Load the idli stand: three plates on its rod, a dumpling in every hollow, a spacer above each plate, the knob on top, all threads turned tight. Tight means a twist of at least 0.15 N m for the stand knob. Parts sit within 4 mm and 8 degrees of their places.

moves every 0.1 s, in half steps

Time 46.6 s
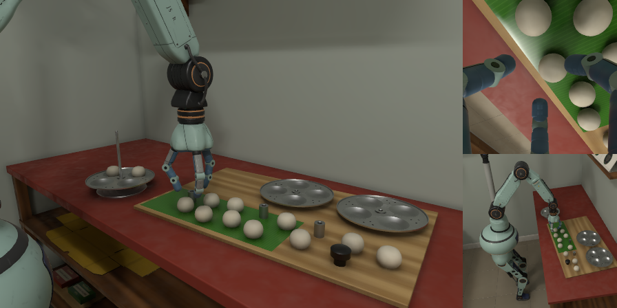C515 R478568432499600500599501485053t500465647i530518646m470517646e442434398

R540502479500494497500
hold
R500500500
hold
R500502500
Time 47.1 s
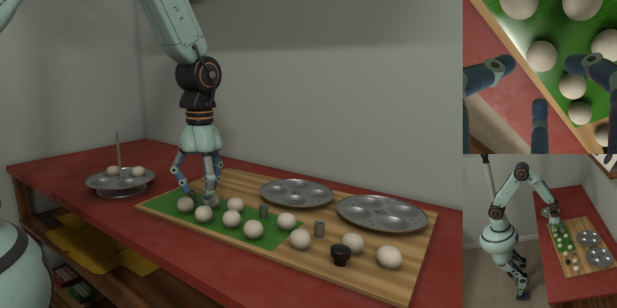C515 R481569430500600500599500487053t500465647i530518646m470517646e444435397

R502520501
R503538500
R503546500500502500500
R503544500
R501536498t500504499i495497499m504497499
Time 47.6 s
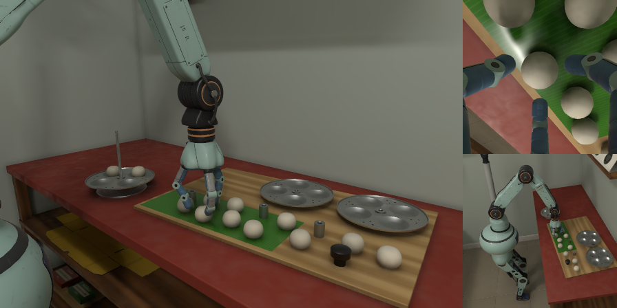C515 R482579430500600500599500486053t500465647i530518646m470517646e449440401

R500526500t500503500i498498500m502499500
R500514500t500503499i496498499m504498499
Rt500499501i501500501m499501501
R498502499t500500501i500500501m500500501
Rt500504501i497498501m503498501
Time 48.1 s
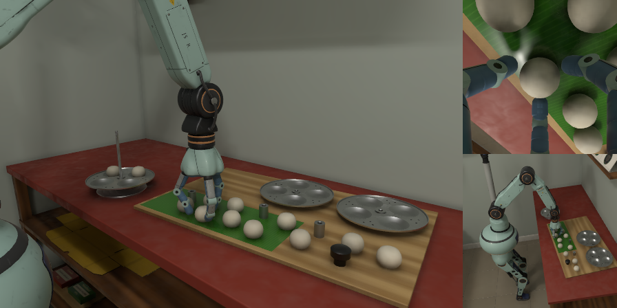C515 R482582430500600500599500486049t500468647i528516647m472516647e451443402

hold
Rt500506500i495497500m505497500
Rt500506500i495497500m505497500
Rt500506500i495497500m505497500
Rt500501500i497499500m501500500
Rt500504498i495497498m505497498
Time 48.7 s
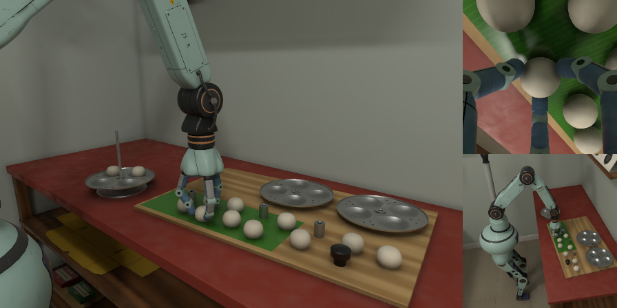C515 R482582430500600500599500486036t500475648i523513648m477513648e451443402

Rt500507497i491495496m509495496
R499496502t500509496i489494495m511494495
R493470502500496500500t500507497i492495496m508495496
R481444505500488500500
R453436516500480500500
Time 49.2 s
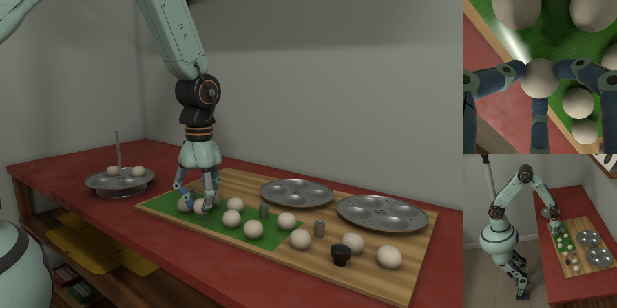C515 R480575431500600500600500490033t500476646i522513647m478512646e447438400

R424442526500472500500
R407456535500468500500
R399470539499468502500t500507498i491494496m509496497
R398480543499468502500t500508497i490494495m510495496
R399490544499468502500i489493495
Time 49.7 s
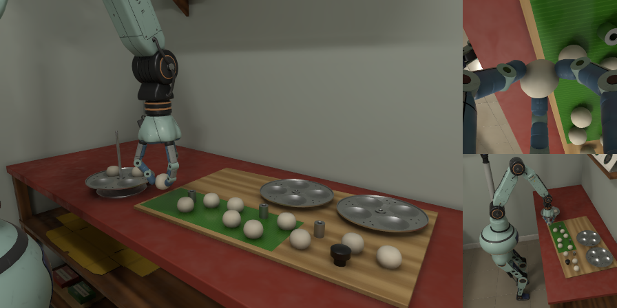C515 R455564440501600500598499519032t500477646i521512646m479512646e430429399

R398496549500468503500
R400500553502468501500
R403504555502468501500m510496496
R407506561500468503500
R409508568500468503500
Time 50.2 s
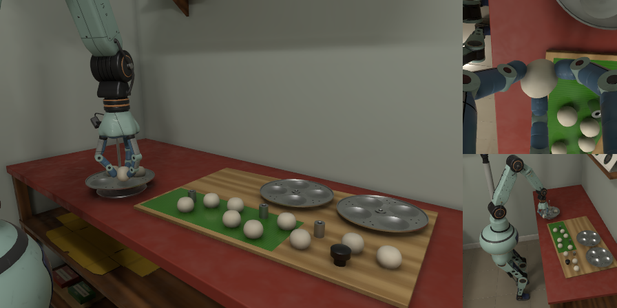C515 R428564453501600499588499547031t500477646i521512646m480512646e417429407

R414510574502468501500
R421508580502468501500
R432506587500470503500
R446504579499474502500
R461502566502480501500t500506498i490495496m508496497
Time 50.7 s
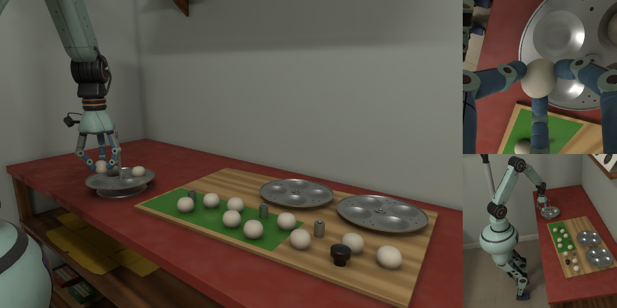C515 R408566474501600499571500570031t500477646i521512646m480512646e407437419

R478500539502490501500t500505498i491495497m507497498
R494500513i492496497
Rm506498498
Rt500504499
R500504500
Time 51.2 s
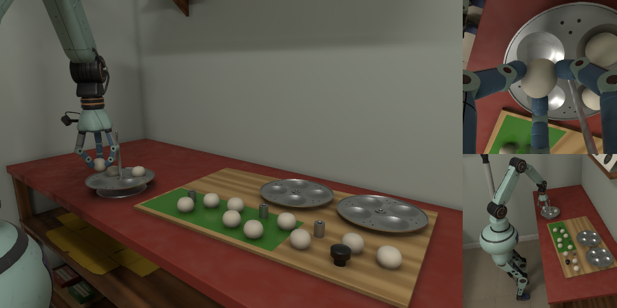C515 R405566479500600499568500573031t500477646i521512646m479512646e406439421

R500528500502500501500
R501554498
R503554500502500501500
R500540500t500504499i494497498m505498498
R500522500t500501499i498499499m502499499
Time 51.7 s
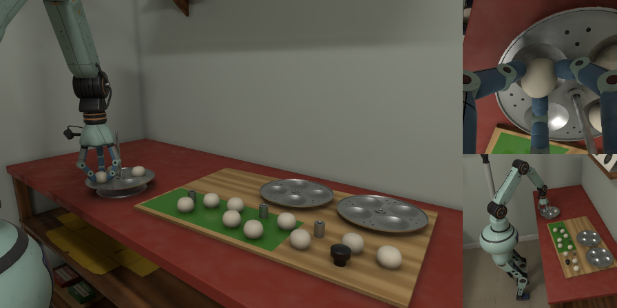C515 R405577479499600500568500573032t500477646i521512646m479512646e407445426

R500506500t500499500i501501500m499501500
Rt500497500i503502500m497502500
Rt500495500i504502500m496502500
Rt500492500i506503500m494503500
Rt500494500i504502500m496502500
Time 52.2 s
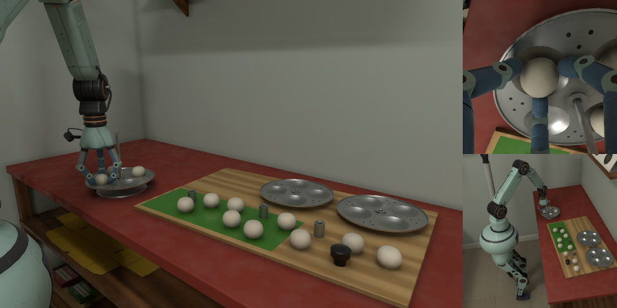C515 R405578479499600500568500573042t500471646i525514646m475515646e407446427

Rt500497500
R500496500t500496500i503502500m496502500
R501474498t500497500i503502500
R505452491
R521446468500498500500
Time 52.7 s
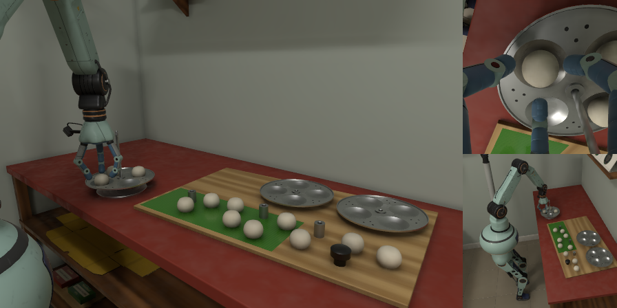C515 R405572479499600501568500573053t500465647i530517647m470517646e407442424

R540452445
R557462433500498500500
R569472428498496499500
R580482434498496499500
R588492440
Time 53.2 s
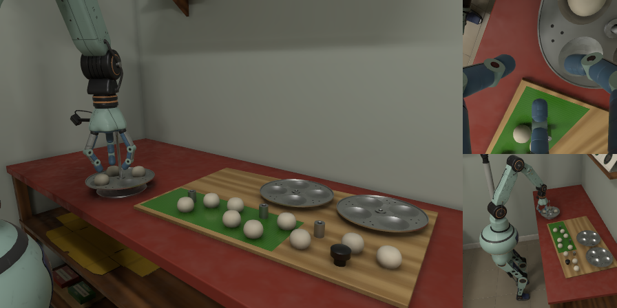C515 R422563462500600501566499575054t500465647i530517647m469518646e415431409

R593504449498498499500
R598512459498496499500
R600518466
R602520467498496499500
R601518468
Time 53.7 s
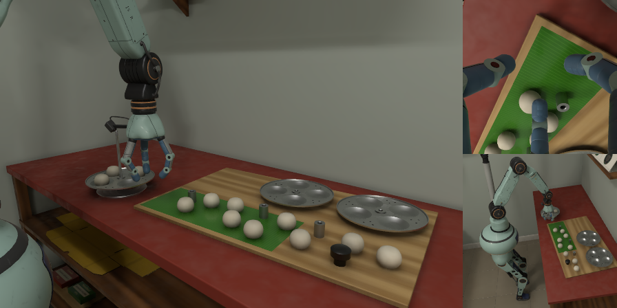C515 R449566451499600501563500577054t500465647i530517647m469518646e428432406

R598516469500498500500
R585512469500498500500
R567506472500498497500
R537502483
R512500494
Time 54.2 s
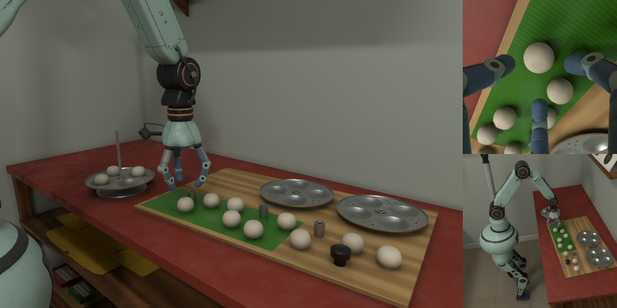C515 R469569444499600501562500578054t500465647i530517647m469518646e438435403

hold
hold
R500522500
R500542500
R502548501
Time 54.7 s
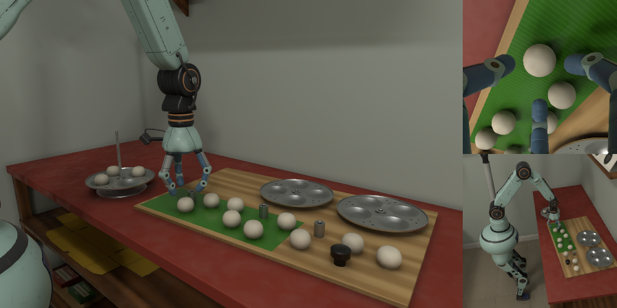C515 R469573444500600500562500578054t500465647i530517647m469518646e440438405

R502544501t500503500i497499500m503498500
R500536500t500503499i496498499m504498499
R498526499t500503500i498499500m503499500
R500514500500500500500t500503499i497498499m503498499
Rt500499501i501500501m499501501
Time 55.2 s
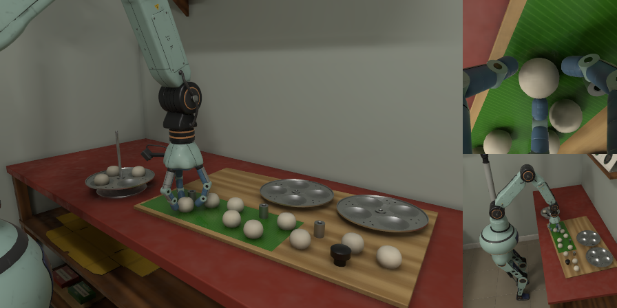C515 R469582444500600500562500578047t500468646i527516646m473516646e443443410

Rt500502499i496497499m504498499
Rt500504501i497498501m503498501
Ri496498500
Ri497498501m503498501
Rt500505500i496498500m504498500
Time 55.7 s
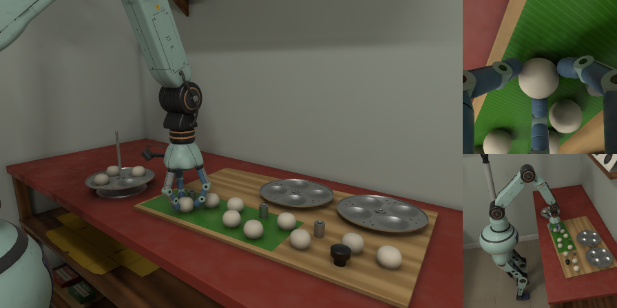C515 R470582444500600500562500578039t500472647i524514647m476514647e444443410

Rt500506500i496498500m505497500
Rt500501500i495497500m501500500
Rt500503499i496498499m504497499
Rt500506497i492495496m508495496
Rt500509496i491494495m511493495
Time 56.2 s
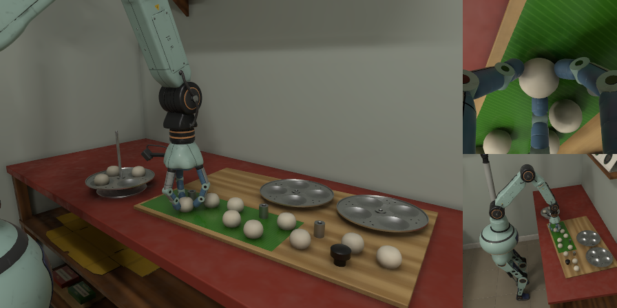C515 R470582444500600500562500578035t500474647i521512647m477513647e444443410

Rt500507497i493496496m509495496
R499498502i493496497
R493484505500498500500
R484472510500492500500
R473474517500480500500
R467480525500470500500
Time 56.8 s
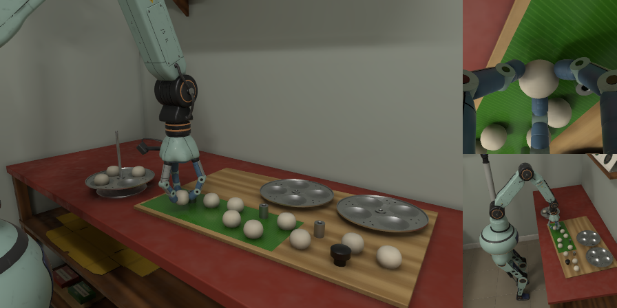C515 R466577446500600500556500583033t500475646i521512646m479513646e440440409

R462482528500466500500
R460484530500466500500
R460484530499464502500
R460486530499464502500
R460486530500464500500
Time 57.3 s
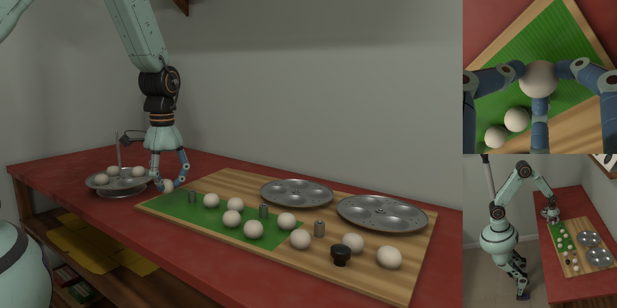C515 R455573454500600500526500597032t500476646i521512646m479512646e433438411

R460486530500464500500
R460484530500464500500
R460484530502464501500
R460486530502464501500
R462488531499466502500
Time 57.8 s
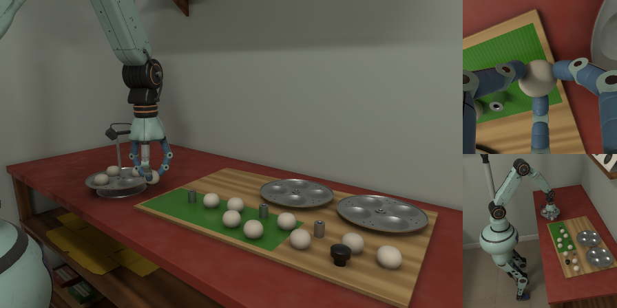C515 R444569462500600500491500600031t500476646i520511646m479513646e426436413

R461490532499464502500
R462492534502464501500
R462496534502464501500
R464498535500464500500
R461498535500464500500
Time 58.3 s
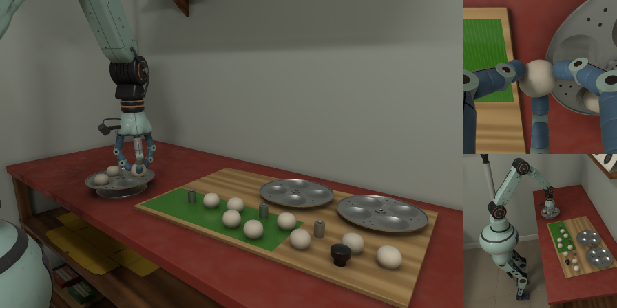C515 R433567471500600500458500591031t500476646i520511646m480513646e420438416

R462498534500466500500m506495498
R465498531500472500500
R469498526502478501500
R481498513502488501500
hold
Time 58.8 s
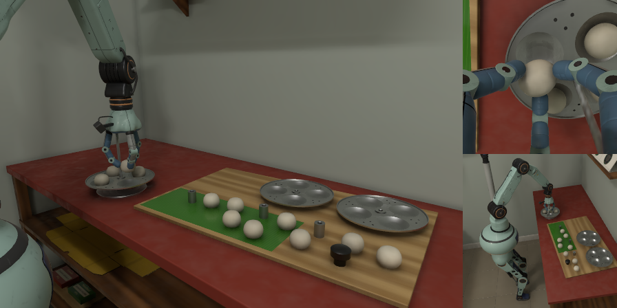C515 R424566478500600500438500579031t500476646i520511646m479512646e416440419

R500500500
hold
R500504500
R502528501
R503552500
